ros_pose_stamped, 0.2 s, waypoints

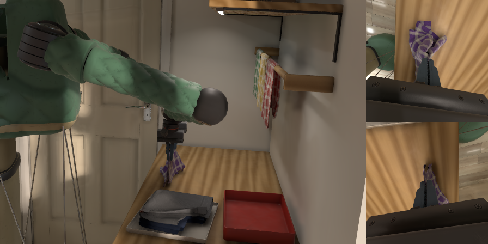R 550 122 938, 0 0 -100, -96 27 0, 3. L 597 285 937, 0 -1 -100, 96 -27 0, 2. Base. Camera 251 -1641 1529, 19 95 -23, 98 -18 5
right_pose: {position: {x: 0.5502, y: 0.1219, z: 0.9385}, orientation: {x: 0.606, y: -0.796, z: -0.001, w: 0.001}}
right_gripper: {position: 0.0026}
left_pose: {position: {x: 0.5966, y: 0.2854, z: 0.9368}, orientation: {x: 0.797, y: 0.604, z: -0.003, w: 0.001}}
left_gripper: {position: 0.0021}
base: {forward: 0.0000, left: 0.0000, turn_left: 0.000}

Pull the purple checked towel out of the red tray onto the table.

right_pose: {position: {x: 0.5968, y: 0.1056, z: 0.8893}, orientation: {x: 0.606, y: -0.796, z: 0.004, w: -0.002}}
right_gripper: {position: 0.0024}
left_pose: {position: {x: 0.6435, y: 0.2693, z: 0.8890}, orientation: {x: 0.797, y: 0.604, z: 0.002, w: 0.005}}
left_gripper: {position: 0.0000}
base: {forward: 0.0005, left: 0.0004, turn_left: 0.000}
